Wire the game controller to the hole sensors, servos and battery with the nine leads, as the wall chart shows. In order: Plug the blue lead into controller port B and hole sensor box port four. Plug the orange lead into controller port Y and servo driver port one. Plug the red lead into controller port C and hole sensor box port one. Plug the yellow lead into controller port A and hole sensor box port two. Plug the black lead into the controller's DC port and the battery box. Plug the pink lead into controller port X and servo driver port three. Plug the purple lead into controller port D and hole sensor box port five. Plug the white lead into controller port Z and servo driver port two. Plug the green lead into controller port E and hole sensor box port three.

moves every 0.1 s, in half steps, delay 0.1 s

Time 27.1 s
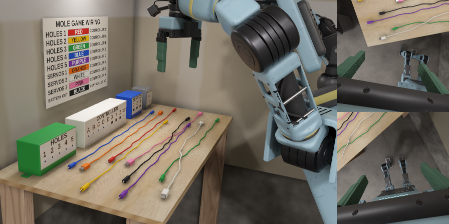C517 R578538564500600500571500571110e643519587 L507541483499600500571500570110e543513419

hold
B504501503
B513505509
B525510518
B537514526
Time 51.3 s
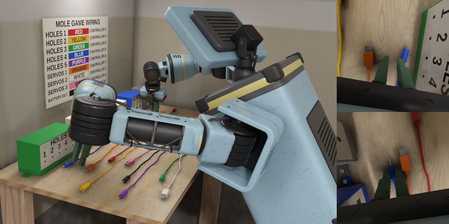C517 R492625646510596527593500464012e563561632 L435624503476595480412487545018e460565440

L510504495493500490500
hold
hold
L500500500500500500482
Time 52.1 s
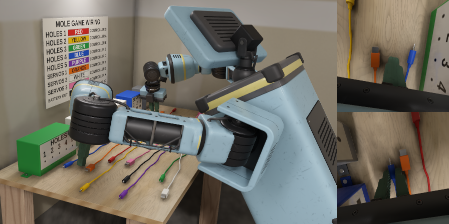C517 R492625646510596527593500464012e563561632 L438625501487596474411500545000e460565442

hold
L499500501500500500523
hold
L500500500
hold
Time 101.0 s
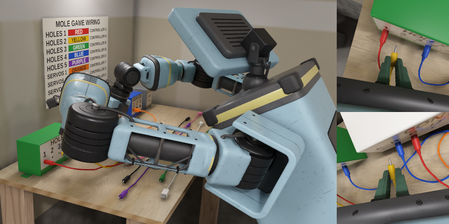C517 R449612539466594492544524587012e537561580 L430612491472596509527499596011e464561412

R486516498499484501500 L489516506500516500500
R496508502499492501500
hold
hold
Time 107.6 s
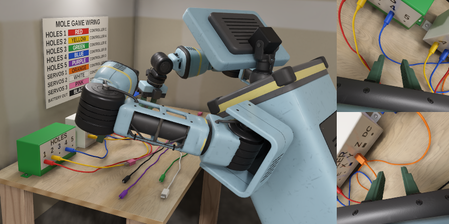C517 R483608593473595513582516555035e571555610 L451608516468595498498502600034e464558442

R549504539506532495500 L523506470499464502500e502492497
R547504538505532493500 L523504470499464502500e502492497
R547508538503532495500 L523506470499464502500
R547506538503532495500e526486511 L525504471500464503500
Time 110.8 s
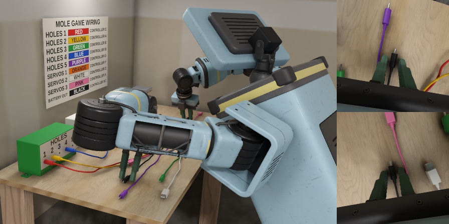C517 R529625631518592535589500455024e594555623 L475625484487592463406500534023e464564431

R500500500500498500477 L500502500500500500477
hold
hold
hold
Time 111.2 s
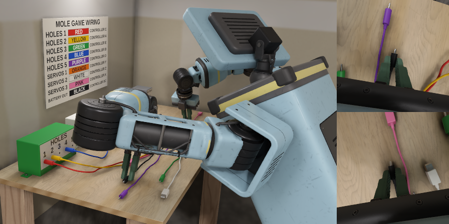C517 R529625631517592535589500455012e594555623 L475625484487592463406500534012e464564431

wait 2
R498490499 L497490500
R497478500 L497478500
R492462504500498500500 L495462507500504500500
R484450513501492498500 L489452516502508501500e504474508
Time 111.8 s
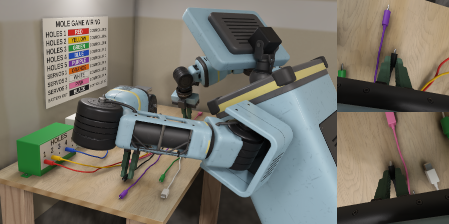C517 R529623631517592535589500455012e594554623 L475623484487592464406500534012e464563430

R466452528502484494500 L476452534502516501500e502470521
R445458540503476492500 L463458553503524502500e500474534
R432464548504470491500 L456466567503530502500
R430470551505466489500 L454470573505532503500
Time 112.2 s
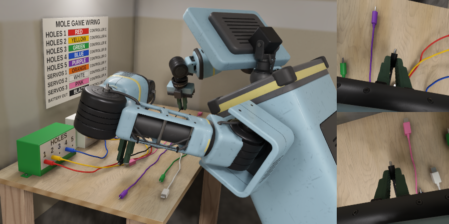C517 R521613636517591538594497466012e589551620 L470613491482593467411499545012e465557435

R440476548505464489500 L462476579506532502500
R451482542505464489500e458502476 L474482582506534502500
R467490533505464489500e477500484 L490492591505534503500
R480498525505464489500e492502494 L503498597507534505500
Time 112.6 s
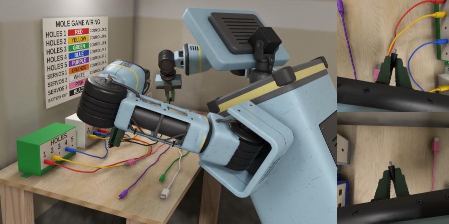C517 R508607647514589544599489491012e578553614 L462607508474594476424496565012e464555446

R488504521504466491500e499502502 L509504599508534503500
R491502520504466491500 L511504600506534502500
R491504520505464489500 L512504598506534502500
R489504519504466488500 L514504600506534502500
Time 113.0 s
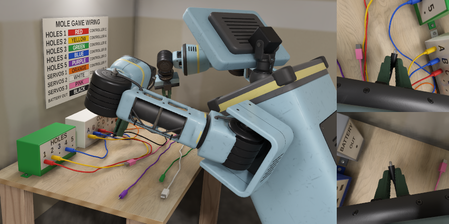C517 R505607651508586550597481517012e577553614 L462607530467594487444491582012e465554462

R489502519504466488500 L512504598506532502500e518502566
R487502518504466491500 L511504600508532503500e521498564
R490504518504466491500 L514504600508534503500
R490504518504466491500 L514504600506534502500
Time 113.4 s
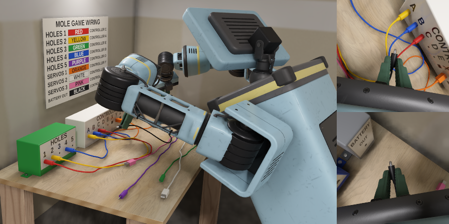C517 R502608656501584554587472541012e578554615 L465608552464593500466487593012e469555477

R489502519505464489500 L512504598506534502500
R487502518504464488500 L514502600506534502500
R489504516504466488500e506500502 L514502600508534503500
R490504518504466491500 L514502600508532503500
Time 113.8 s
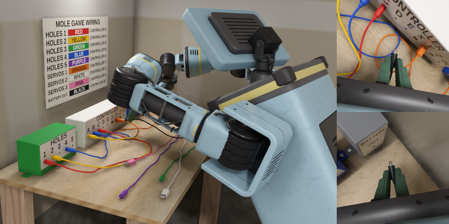C517 R499608660494583556570464561012e579555616 L467609574465593513491483598012e475557491

R489504516504466491500 L512504598506532502500
R487506518502466490500 L510506595506534502500
R484516516504468488500 L502512577508532503500
R482522512504470491500 L496520555508530503500
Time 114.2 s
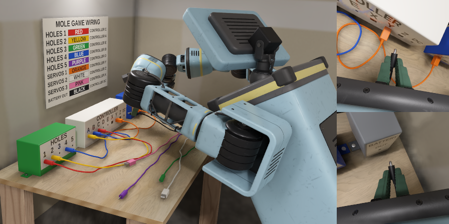C517 R497609663486582556549457576012e581556617 L470610595469591526516479596012e484562505

R483522507505476493500 L492520533506522502500
R488518506502486497500 L491516516503514502500
R494510501501492498500 L494508505
R498504499 L498504499500502500500
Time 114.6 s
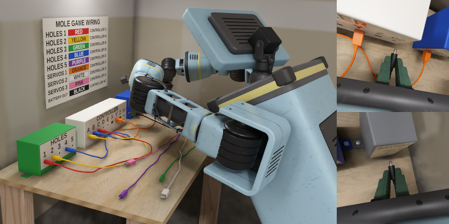C517 R494614666481581555532452582012e579560618 L468614603472590534533475591012e487566508

hold
hold
R493504503 L493506500
R487508505498500499500 L484512501500500497500
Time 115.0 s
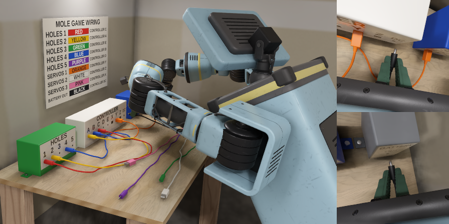C517 R493614665480581555531452582012e580560618 L468614603472590535534475591012e487567508

R482510509 L481512503
R480508511501500498500 L479508505
R479504510 L478504507
R477502508 L477502508
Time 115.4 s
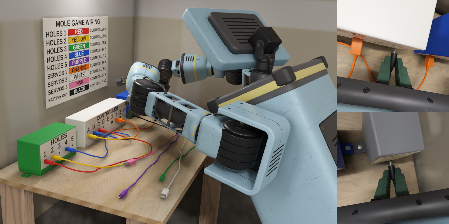C517 R490616667481582554530452583012e574563615 L464617604474590534534475591012e487569509

R476502510 L474502509
R475502512 L473502511
L474502509
R483502507 L483502507
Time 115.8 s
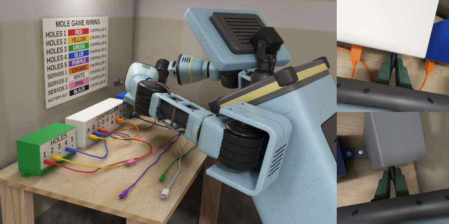C517 R487616668482582554530452583012e569566611 L462617605475591534534476591012e490570511

hold
hold
R492502504 L493502503
R503502500 L503502500
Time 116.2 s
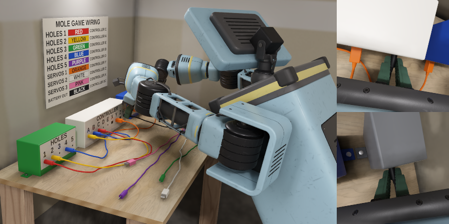C517 R487616668483582554530452583012e568567611 L462617605475591533534476591012e490570512

R504502498e516484511 L504502498
hold
hold
hold
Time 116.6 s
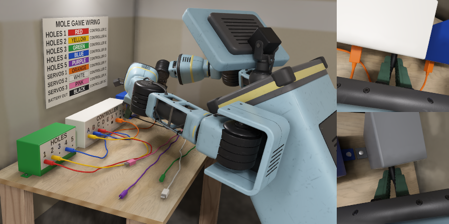C517 R487616668481581555530452582012e571564613 L462617605473590535534475591012e488569510

R501500498498500499510 L502500497498498499510
hold
hold
hold
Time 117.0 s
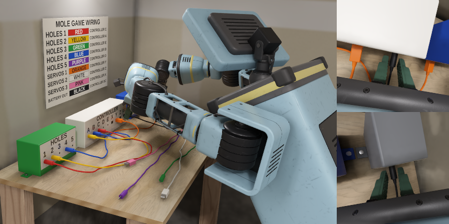C517 R488617668481582554530452582022e571564613 L462617604473590534533475591022e488569510

R502494497 L501494498
R501482488 L502482494
R502464480 L505466489
R502450472 L509454484
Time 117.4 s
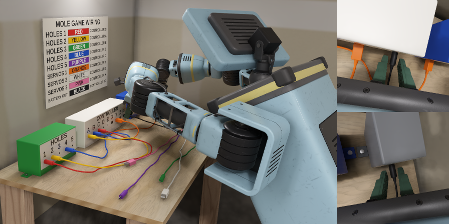C517 R488615667481582554530452583022e572563613 L463615604473590534533475591022e487568509

R505454472 L517456483
R510472478 L523472482
R511488488 L521488488
R505496496
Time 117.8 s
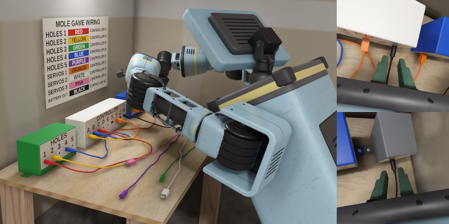C517 R489606661481582555530452582022e575557614 L466606600473590534533475591022e485563505

hold
hold
hold
B500503500
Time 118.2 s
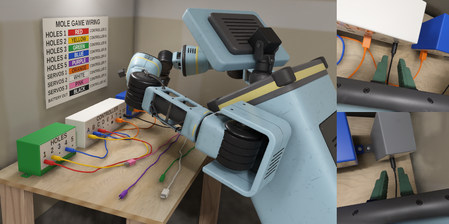C517 R490605660481582554530452582022e576556614 L467606599473590534533475591022e484563505

B499509500
B499516500
B499519500
B499516500
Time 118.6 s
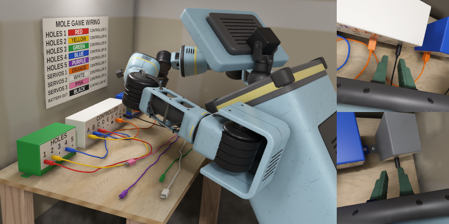C517 R487605657481582554530452583022e574556611 L465606596473590534533475591022e482563502

L502500501
hold
hold
hold
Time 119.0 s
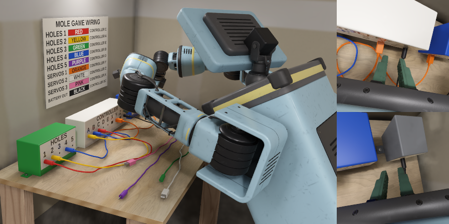C517 R486605654481582554530452582022e572556608 L463606593473590534533475591022e480563498

hold
hold
hold
hold
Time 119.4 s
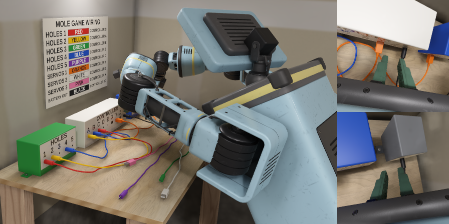C517 R486605654481582554530452582022e572556608 L463606593473590534533475591022e480563498

hold
R506500499499504502512 L501500491500496500512
R513502499499512504500 L502502480498492499500
R524502500498520506500 L505504465496484499500
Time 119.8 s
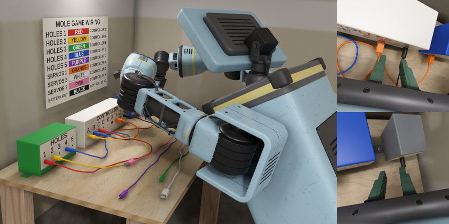C517 R486605654482582554533453582033e572556608 L463606592473590533531475592034e480562498

R536504498497526508500 L506506453496478499500
R540506499496530509500 L507506444496476499500
R541506497495534511500 L508506440494474498500
R541504497496534512500 L508506440494474498500
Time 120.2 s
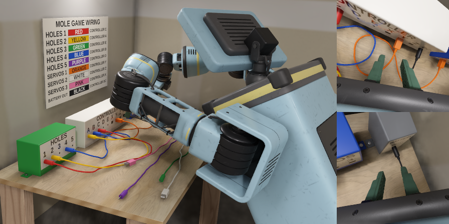C517 R494607654488582556552457574034e577555611 L465607581468591526516478596034e475560492

R541504497498534510500e523490509 L508506442494474498500
R541506497496532509500e521490508 L510506441494474498500
R541506497495532511500e525494510 L510506441494474498500
R541506497495534511500e528496509 L510506441493474500500
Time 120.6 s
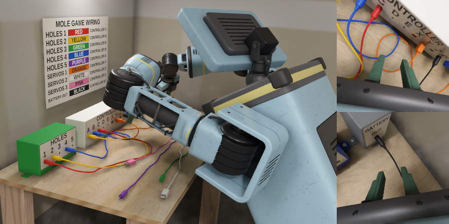C517 R503608653495583556572465559034e582553613 L467608568465593515496482598034e472558486

R541506497496534509500 L510504441493476500500
R542506495496534509500 L510506441494474498500
R542506495495532511500 L510508441494474498500
R539506496495532511500 L510506441494474498500
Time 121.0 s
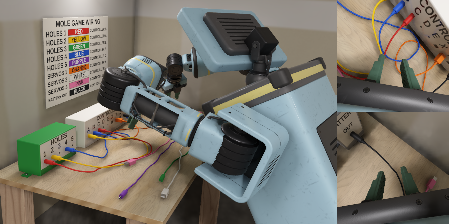C517 R513609652502585553588473539034e587553615 L469610555464593504476487596034e469556480

R541506497498534510500 L511504439494474498500
R539506496498534510500 L510504441494474498500
R541506494496532509500e527496507 L510506441494474498500
R542506495495532511500e527494507 L511506442494474498500
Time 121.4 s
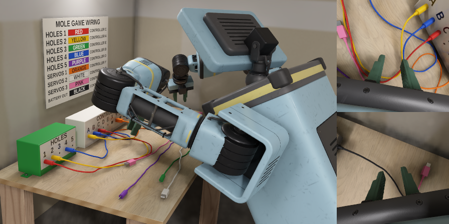C517 R521610652508586550597482516034e593553618 L472611542465593493458491590034e466556475

R541506497495534511500 L512506440494474498500e494488474
R541506497496534509500 L512506440493474500500e497480473
R541508494496532509500 L511506442493474500500e498478474
R541510494495532511500 L510508444494474498500e497484473
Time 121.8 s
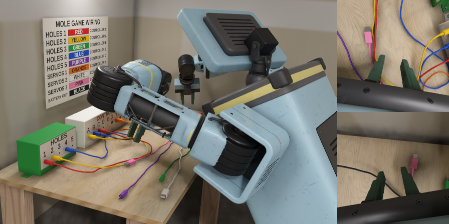C517 R531611651513589544599490492034e600553619 L475612529468593482441495580034e465553469

R542512495495534511500 L509510448494474498500
R542514495496532509500 L509514452494476498500
R541516494496528509500 L510514458494478498500
R531512497497522508500 L508510467496482499500
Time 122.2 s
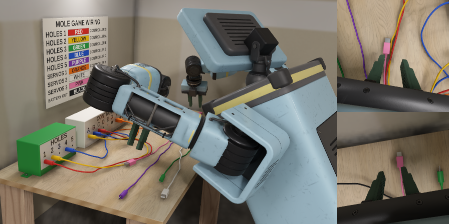C517 R540614650515591538595497468034e607554621 L477615518473592473427499568034e464552464

R520508499499514504500 L505506479498488499500
R508504499499508502500 L501504491
hold
R500500500
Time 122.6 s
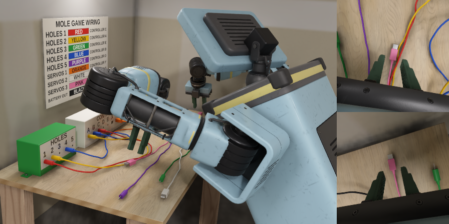C517 R544616649516592535591500459034e612556622 L478616514476592470422500562034e463553461

hold
R500500500500500500492 L500500497500500500490
R500504503 L496504488
R502510504501498498500 L492508477
R503516507 L486512464500498500500
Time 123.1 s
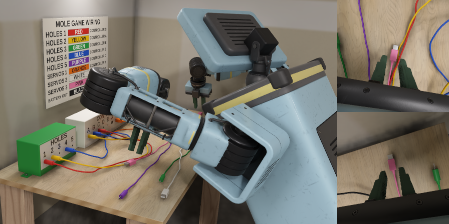C517 R544616649516592535591500459026e612556622 L478616513476592470422500562024e462553460

R503520509 L483514454
R505522511 L484518457
R505524511502498501500 L487522466
R505524511 L488526479e497508483
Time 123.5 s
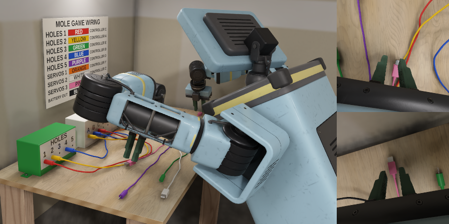C517 R544620651516592536591499460026e612558623 L475619504476592470421500561024e460555451

R504520508 L488526489
R502514504 L483518503
R500508503 L480510511
L487504515
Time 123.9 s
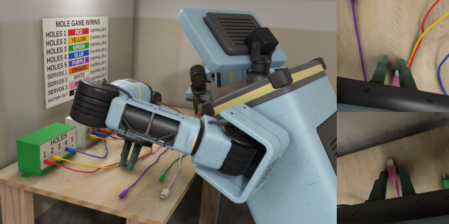C517 R545624653516592536592500460026e613560623 L472624501476592470421500562024e459558448

L496502517
L508502523
L519502528
L526502533
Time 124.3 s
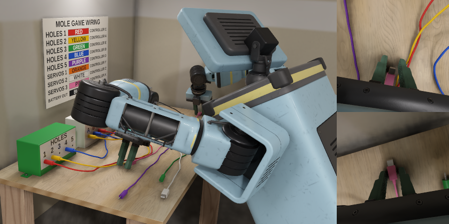C517 R545625653516592536592500460026e612560623 L470625505476592469421500561024e460558452

L526502533
R500502500 L522502525
L513504516
R500502500 L506504509
